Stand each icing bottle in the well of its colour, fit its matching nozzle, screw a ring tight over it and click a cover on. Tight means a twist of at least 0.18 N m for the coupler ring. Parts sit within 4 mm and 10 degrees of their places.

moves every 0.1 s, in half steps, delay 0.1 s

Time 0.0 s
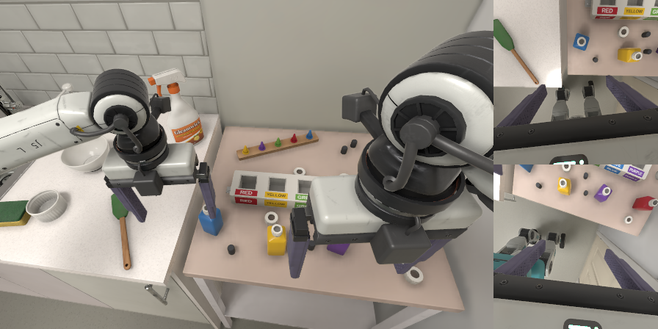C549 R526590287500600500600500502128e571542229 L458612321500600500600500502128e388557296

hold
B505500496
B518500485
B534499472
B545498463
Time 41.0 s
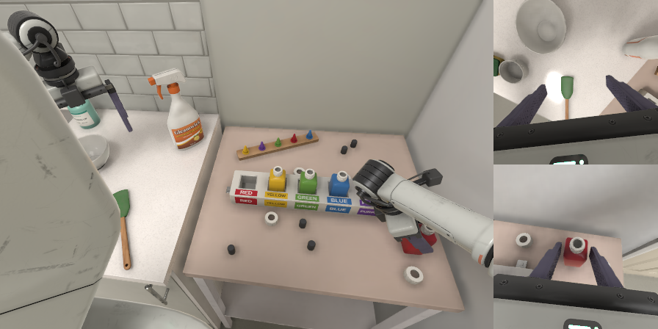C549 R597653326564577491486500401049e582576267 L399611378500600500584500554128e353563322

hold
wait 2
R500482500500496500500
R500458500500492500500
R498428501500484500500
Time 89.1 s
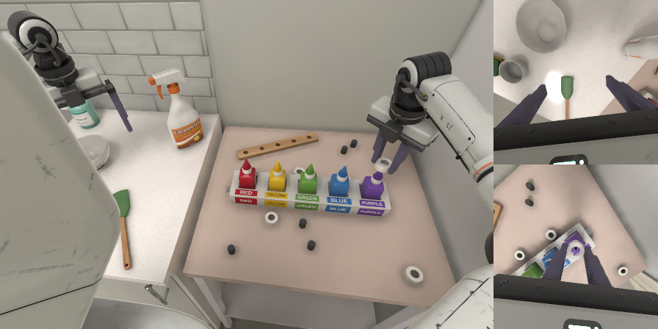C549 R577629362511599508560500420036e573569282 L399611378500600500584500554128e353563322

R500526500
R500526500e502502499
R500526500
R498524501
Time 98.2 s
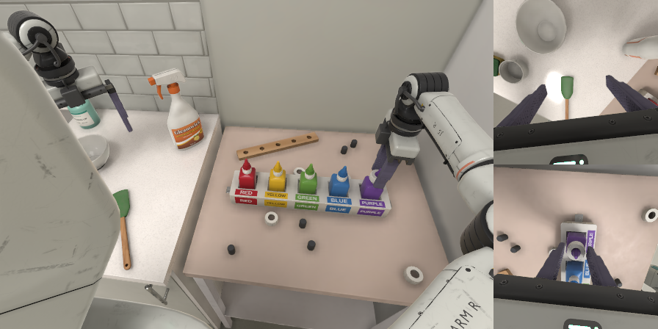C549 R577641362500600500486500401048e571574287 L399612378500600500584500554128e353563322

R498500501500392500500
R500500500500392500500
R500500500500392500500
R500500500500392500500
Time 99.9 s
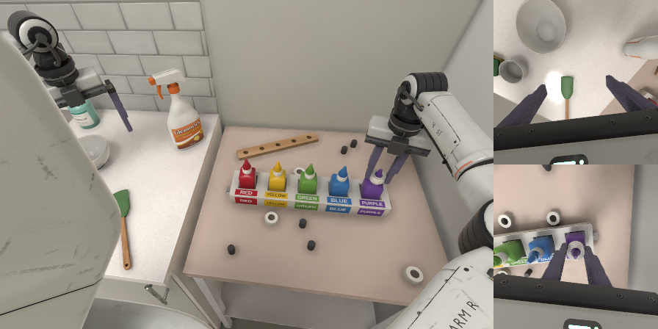C549 R577641362500600500586500450037e571574287 L399611378500600500584500554128e353563322

R500500500500608500500
R500500500500608500500
R500500500500608500500
R500500500500608500500
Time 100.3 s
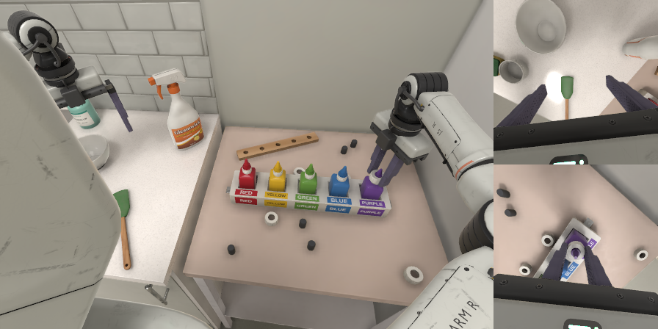C549 R577641362500600500522500402037e571574287 L399611378500600500584500554128e353563322

R500500500500608500500
R500500500500608500500e498490501
R500500500500610500500
R500500500499610498500
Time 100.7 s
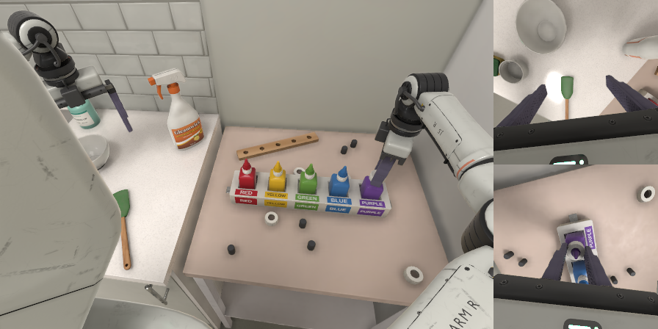C549 R577641362500600500443500418037e571573287 L399612378500600500584500554128e353563322

R500500500500608500500
R500500500500608500500
R500500500500608500500
R500500500500608500500
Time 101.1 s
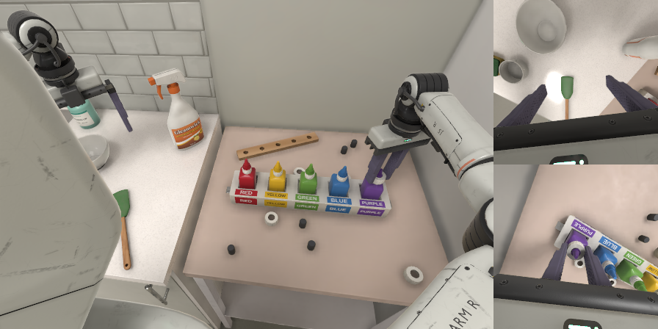C549 R577641362500600500401500487037e571573287 L399611378500600500584500554128e353563322

R500500500500608500500e498490501
R500500500500608500500
R500500500499608498500
R500500500500608500500
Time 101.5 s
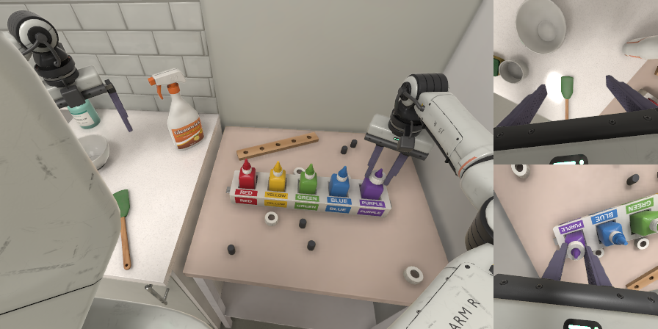C549 R577641362500600500423500564037e570571287 L399611378500600500584500554128e353563322

R500500500500608500500
R501500502500608500500
R501500502500610500500
R500500500500610500500
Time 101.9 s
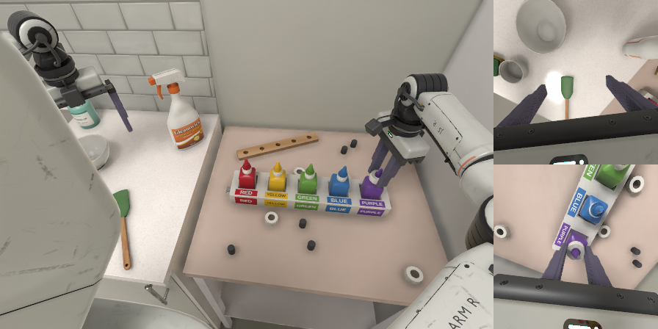C549 R577641362500600500495500600037e570571287 L399611378500600500584500554128e353563322

R500500500500608500500e498492504
R500500500500608500500
R500500500500608500500
R500500500500608500500
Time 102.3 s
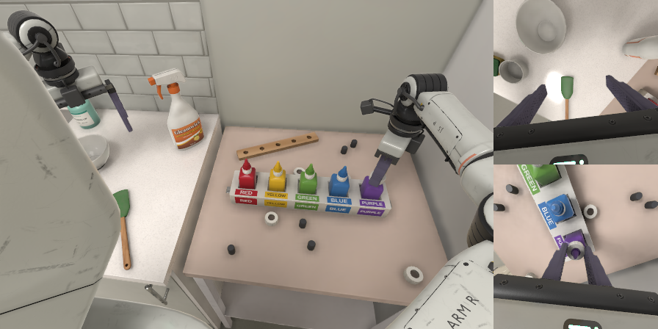C549 R577641362500600500570500571037e570570287 L399611378500600500584500554128e353563322

R500500500500600500511
R500500500500562500500e497492502
R500500500500522500500
hold
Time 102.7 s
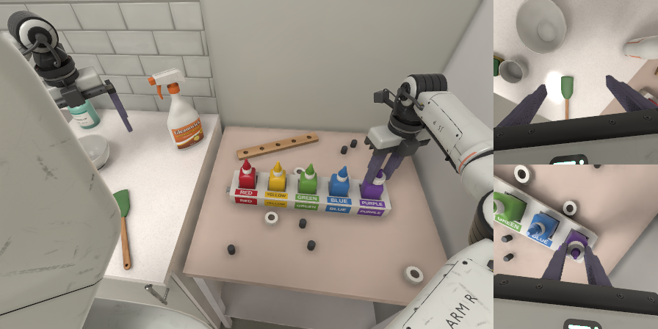C549 R577641362500600500598500520037e569569287 L399612378500600500584500554128e353563322

hold
hold
R500500500500492500500
R500500500500456500500
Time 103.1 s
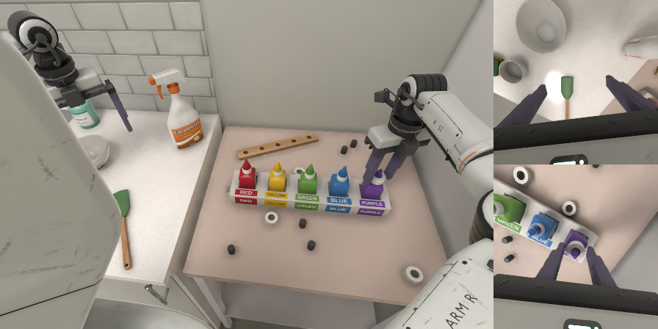C549 R577641362500600500598500521048e569568287 L399611378500600500584500554128e353563322

R500500500500416500500
R500500500500400500500
R500500500500396500500
R500500500500396500500
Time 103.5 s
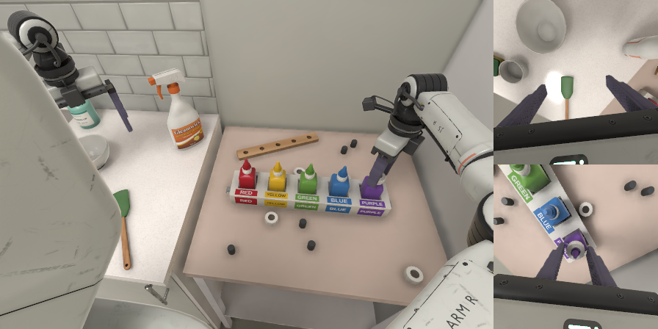C549 R577641362500600500568500574048e570570287 L399611378500600500584500554128e353563322

R502502499500396500500
R500500500500396500500
R500500500500396500500e500498500
R501500502500396500500
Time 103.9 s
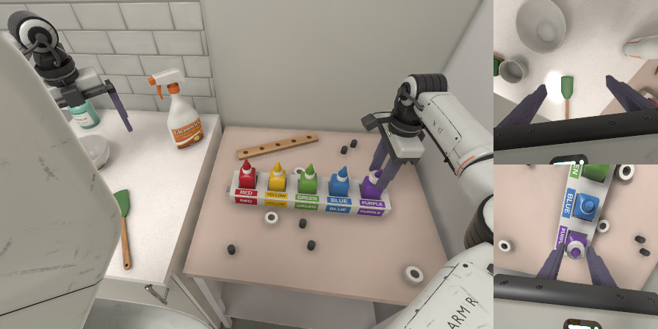C549 R577641362500600500494500600048e570571287 L399611378500600500584500554128e353563322

R501500502500396500500
R500500500500396500500
R500500500500396500500
R500500500501396502500
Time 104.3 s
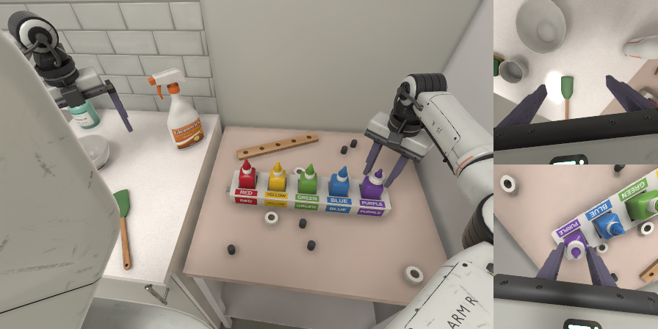C549 R577641362500600500425500566048e570572288 L399612378500600500584500554128e353563322

R500500500501396502500
R500500500500396500500
R500500500500396500500e499498498
R500500500500396500500
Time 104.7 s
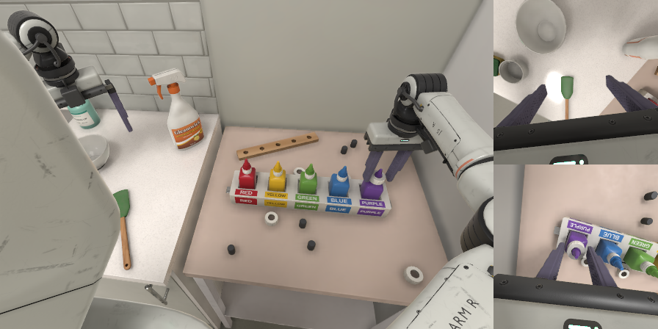C549 R577641362500600500400500492048e570573288 L399611378500600500584500554128e353563322

R500500500500396500500
R500500500500396500500
R500500500500396500500
R500500500500396500500
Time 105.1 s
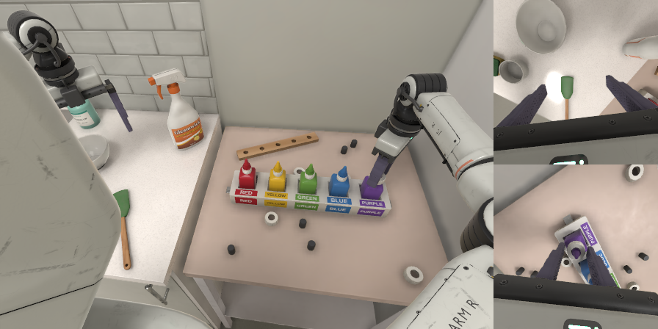C549 R577641362500600500436500423048e570573287 L399611378500600500584500554128e353563322

R500500500500396500500
R500500500500396500500e500498500
R500500500500396500500
R500500500500396500500
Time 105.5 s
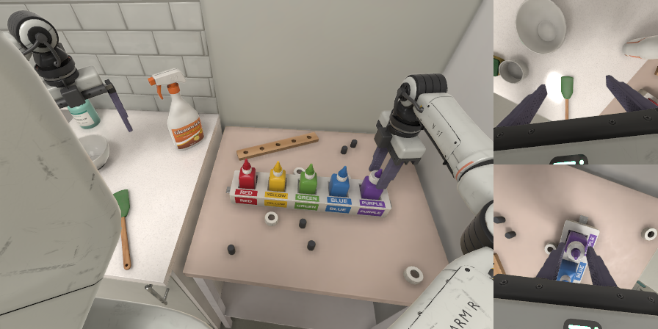C549 R577641362500600500510500401048e571574287 L399611378500600500584500554128e353563322

R499500498498404501500
R500500500498440501500
R500500500500480500500
R500500500
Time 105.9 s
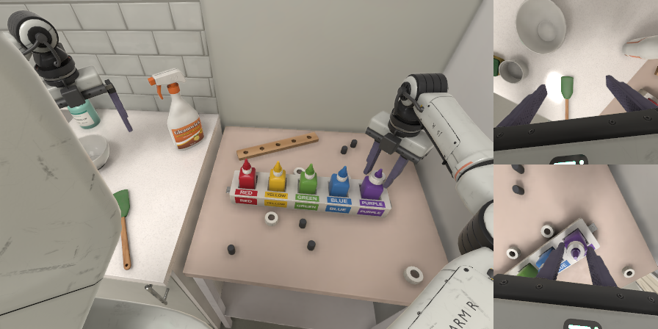C549 R577641362500600500562500421048e571575287 L399611378500600500584500554128e353563322

R500500500500500500475
hold
hold
hold
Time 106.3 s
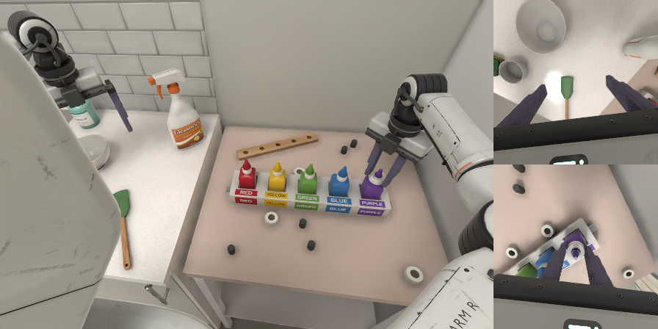C549 R577641362500600500562500422037e571575287 L399611378500600500584500554128e353563322

R500500500500508500500
R500500500500542500500
R500500500500580500500
R500500500500596500500e499490498
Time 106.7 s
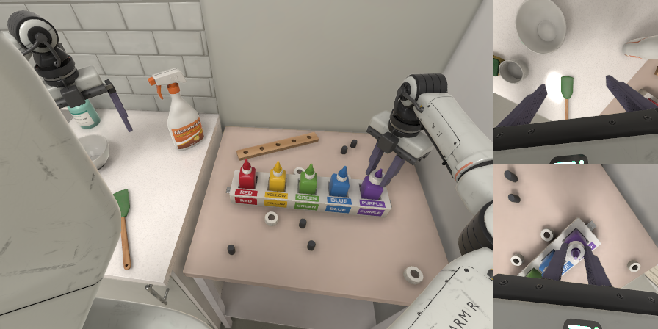C549 R577641362500600500543500410037e571575287 L399611378500600500584500554128e353563322

R500500500500598500500
R500500500500598500500
R500500500500598500500
R500500500500600500500
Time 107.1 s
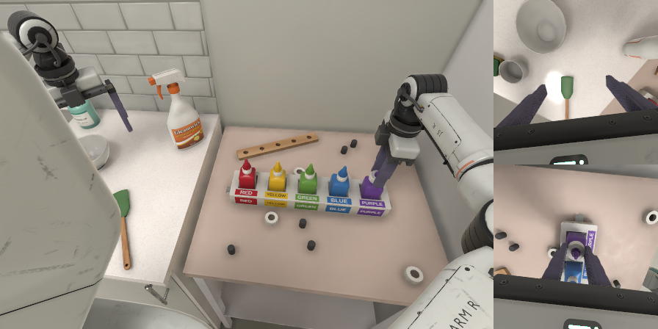C549 R577641362500600500470500405037e571573287 L399611378500600500584500554128e353563322

R500500500500600500500
R500500500500598500500
R500500500500598500500
R500500500500600500500
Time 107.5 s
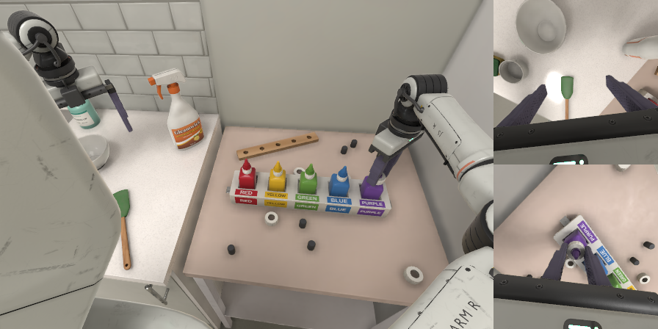C549 R577642362500600500413500451037e571573287 L399611378500600500584500554128e353563322

R500500500500600500500e498490504
R500500500500598500500
R500500500500592500500
R500500500500556500500
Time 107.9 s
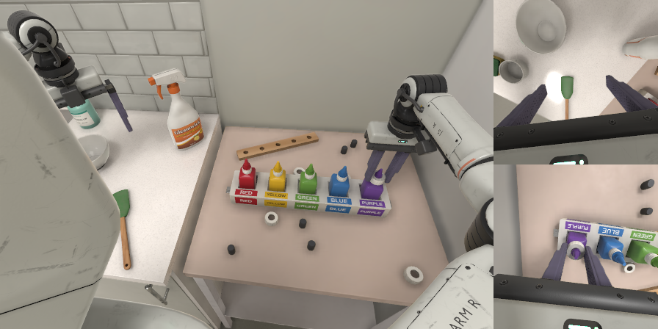C549 R577642362500600500403500524037e571572287 L399611378500600500584500554128e353563322

R501498502500520500500
hold
hold
hold
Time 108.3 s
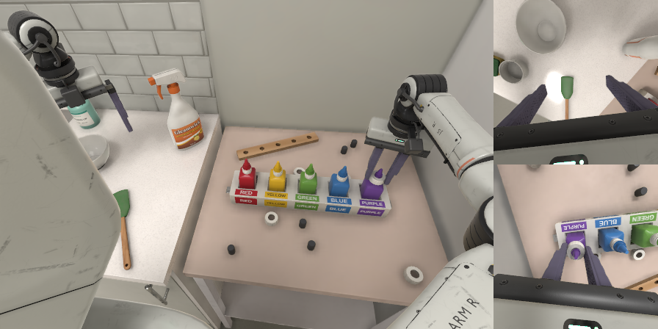C549 R577642362500600500408500540037e570572287 L399611378500600500584500554128e353563322

hold
hold
hold
R500496500500500500500
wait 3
R500500500500544500500
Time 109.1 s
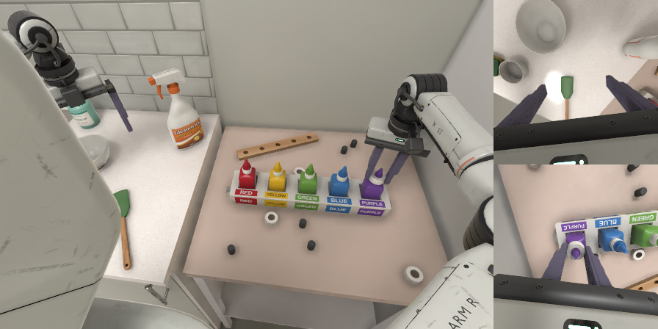C549 R577641362500600500408500540037e570572287 L399611378500600500584500554128e353563322

R500500500500586500500
R500500500500600500500
R500498500500596500500
R500498500500560500500
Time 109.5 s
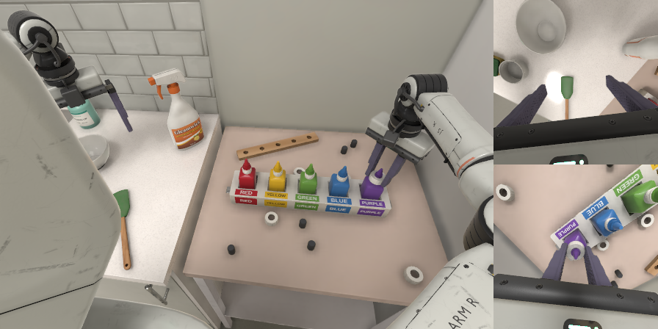C549 R577642362500600500447500585037e570572287 L399611378500600500584500554128e353563322

R500498500500520500500
hold
hold
R500498500500540500500
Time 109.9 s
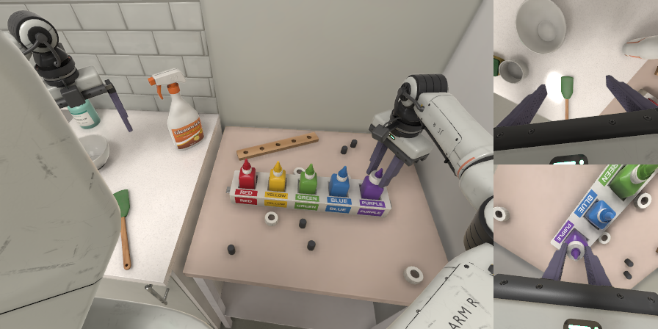C549 R577641362500600500463500593037e570572287 L399611378500600500584500554128e353563322

R500498500500572500500e497488502
R498498501500552500500
R498498501499520498500
hold
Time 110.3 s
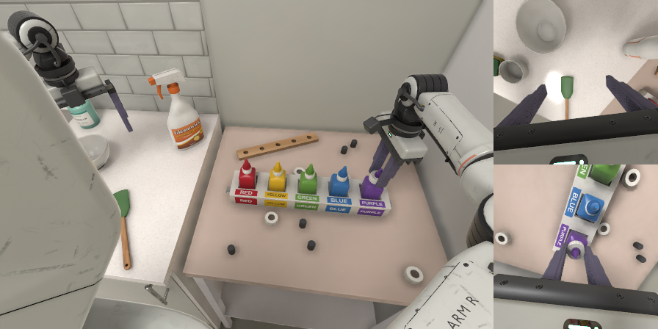C549 R577641362500600500494500600036e570570287 L399611378500600500584500554128e353563322

R498498501500506500500
hold
R500498500500504500515
hold
hold
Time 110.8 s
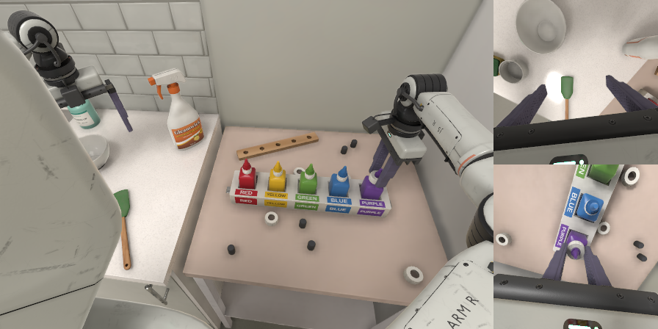C549 R577641362500600500496500600036e570570287 L399611378500600500584500554128e353563322

hold
R500502500500494500500
R500502500500456500500
R500502500500414500500
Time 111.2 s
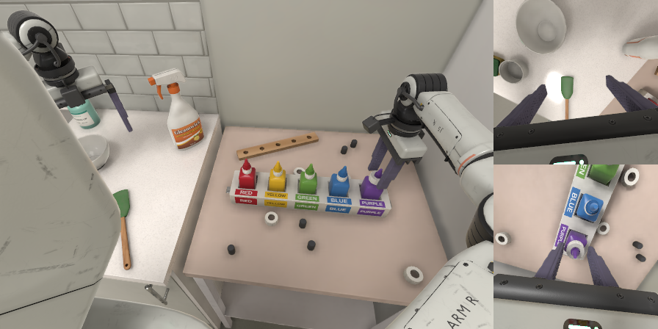C549 R577641362500600500490500599051e570570287 L399611378500600500584500554128e353563322

R500500500500396500500
R500496500500400500500
R502484499498432501500
R501466497495466503500
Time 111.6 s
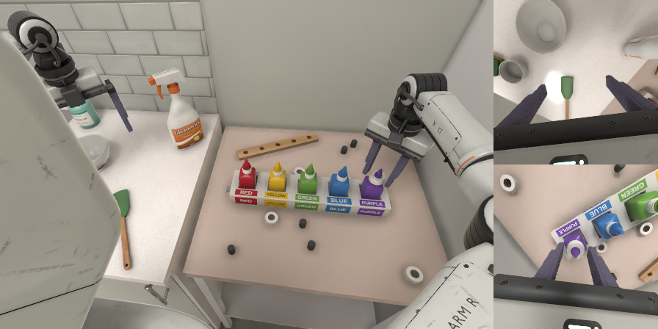C549 R577641362500600500427500568051e570571287 L399611378500600500584500554128e353563322

R500440493492476505500
R503424482490472506500
R511436453488470507500
R518462423485468507500
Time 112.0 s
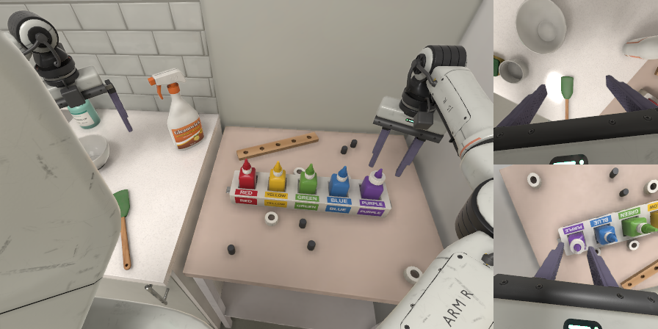C549 R577627359496600493414500550051e567568290 L399612378500600500584500554128e353563322

R522482408485468507500
R522490403487468506500
R520496405486468504500e535500440
R520502405483468503500
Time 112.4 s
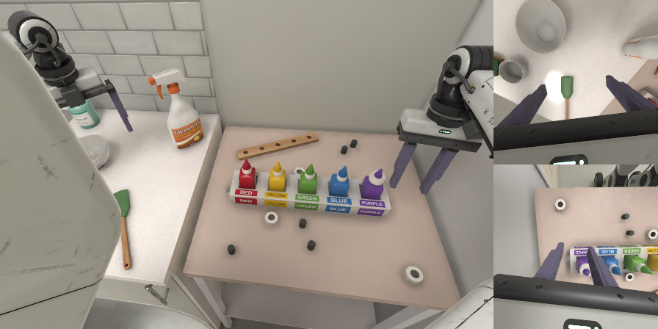C549 R582623339495598482404500527051e575567278 L399611378500600500584500554128e353563322

R520512405483468503500
R521524409485468502500
R519540417484470501500
R516558428483470499500
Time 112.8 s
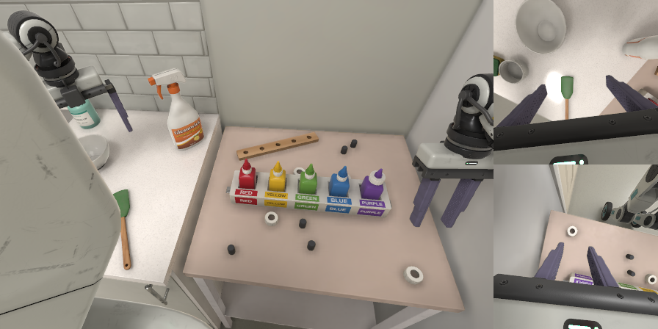C549 R586627318499596471400500503051e581570265 L399611378500600500584500554128e353563322

R513576445483468499500
R507586462486468500500
R505590478486468497500e500514507
R503588489486470497500e495508522
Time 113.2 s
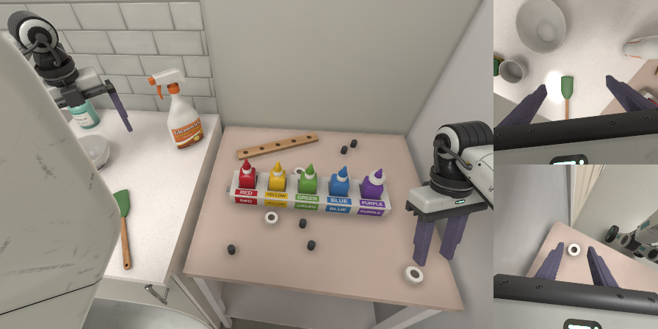C549 R588644307509591460402500478051e584576259 L399611378500600500584500554128e353563322

R499570498491476496500
R500548500494486499500
R500522500497494499500
R500506500500498500500
